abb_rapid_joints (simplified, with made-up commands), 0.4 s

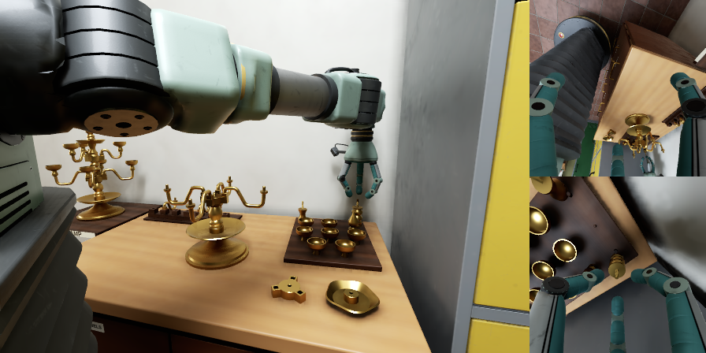R joints 67 86 -62 38 -132 112 -155, 263 -807 1016, 0 1 -100, -34 -94 0, 41, tips 0 -29 146, 25 14 147, -25 14 146. L joints 89 30 -64 106 -116 125 40, 429 73 1153, -14 -28 -95, 99 4 -15, 142, tips 0 82 147, 71 -41 147, -71 -41 147. Torso joints 431. Base. Camera -235 -218 1198, 86 -47 -18, -48 -87 -2
T_ROB_R: MoveAbsJ [67.4,85.5,-61.8,37.7,-132.1,112.5,-155.2], v10, fine, tool0;
T_ROB_R: g_MoveTo 41.2;
T_ROB_R: Set_thumb [0.0,-28.8,146.2];
T_ROB_R: Set_index [24.7,14.3,146.6];
T_ROB_R: Set_middle [-24.6,14.0,146.3];
T_ROB_L: MoveAbsJ [88.5,30.5,-64.1,105.9,-116.2,124.7,39.9], v10, fine, tool0;
T_ROB_L: g_MoveTo 142.1;
T_ROB_L: Set_thumb [0.0,82.0,146.6];
T_ROB_L: Set_index [71.1,-41.0,146.5];
T_ROB_L: Set_middle [-71.1,-41.0,146.5];
Set_torso [431.4];
Set_base [0.0,0.0,0.0];

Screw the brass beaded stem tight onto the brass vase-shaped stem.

T_ROB_R: MoveAbsJ [64.1,86.0,-62.3,39.3,-127.5,108.8,-152.7], v40, fine, tool0;
T_ROB_R: g_MoveTo 41.3;
T_ROB_R: Set_thumb [0.0,-28.9,146.2];
T_ROB_R: Set_index [24.7,14.4,146.6];
T_ROB_R: Set_middle [-24.7,14.2,146.3];
Set_base [0.1,0.1,0.0];
